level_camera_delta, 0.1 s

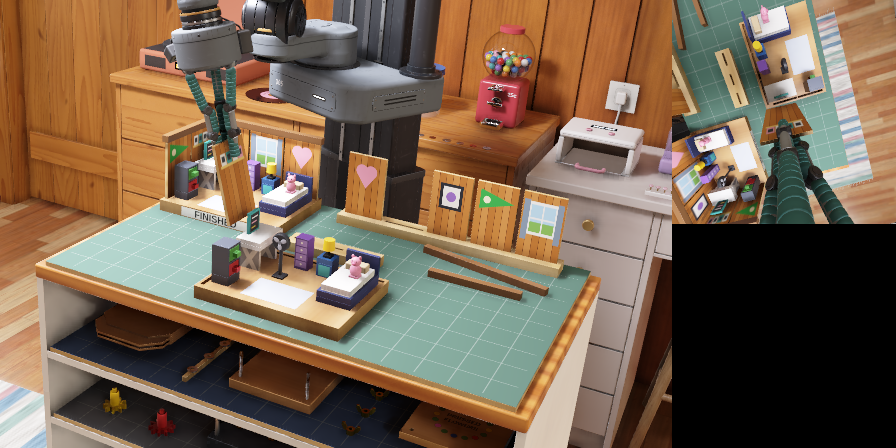R -142 471 1414, 22 97 -7, 0 -7 -100, 11. Base. Camera 681, 3 38 92, 100 -7 0

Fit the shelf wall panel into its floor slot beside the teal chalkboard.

R491535494497494501497
